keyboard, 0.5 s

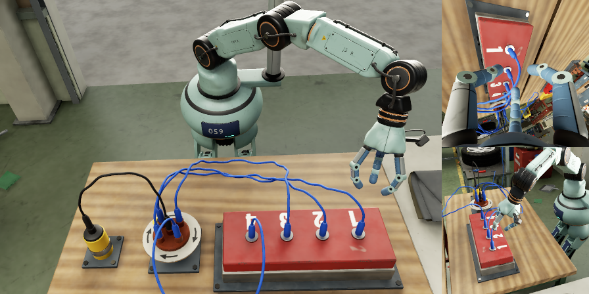R 306 709 586, -18 91 -38, -36 -42 -83, 49, tips 0 -32 147, 28 16 147, -28 16 147. Base. Camera 960, -5 69 72, 100 7 0

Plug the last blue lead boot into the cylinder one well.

> d8 r79 w40 z25 thumb 0 -8 0 index 7 3 0 middle -7 3 0
